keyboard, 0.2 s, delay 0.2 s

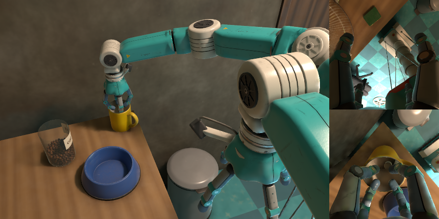R -165 739 850, 1 100 2, 33 2 -94, 28, tips 0 -20 123, 20 0 123, 0 21 124, -20 0 124. L 126 436 290, 0 100 0, -33 0 95, 126, tips 0 73 123, 73 0 123, 0 -73 123, -73 0 123. Camera 839, 0 67 75, 100 1 0

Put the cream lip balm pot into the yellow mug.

R> r11 z2 thumb 0 -2 0 index 2 0 0 middle 0 1 0 ring -2 0 0
